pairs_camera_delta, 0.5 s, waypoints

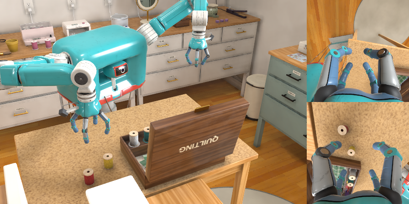R -214 98 1093, 1 87 50, 10 -50 86, 96, tips 0 -56 123, 52 0 123, 0 53 123, -53 0 123. L 209 -192 1533, 0 87 50, 99 7 -14, 42, tips 0 27 123, 28 0 124, 0 -28 123, -28 0 124. Base. Camera 794, 0 -87 -50

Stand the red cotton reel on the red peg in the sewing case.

R: position x=-7 y=+89 z=-39 rotation rx=-0.2 ry=+11.7 rz=+6.4 grip=-27 thumb thumb_x=+0 thumb_y=+15 thumb_z=+0 index index_x=-14 index_y=+0 index_z=+0 middle middle_x=+0 middle_y=-14 middle_z=+0 ring ring_x=+14 ring_y=+0 ring_z=+0 | L: position x=+0 y=+0 z=+0 rotation rx=+0.1 ry=+0.0 rz=+0.0 grip=-1 thumb thumb_x=+0 thumb_y=-1 thumb_z=+0 index index_x=+1 index_y=+0 index_z=+0 middle middle_x=+0 middle_y=+0 middle_z=+0 ring ring_x=-1 ring_y=+0 ring_z=+0 | base forward=+0 left=+0 turn_left=+0.0
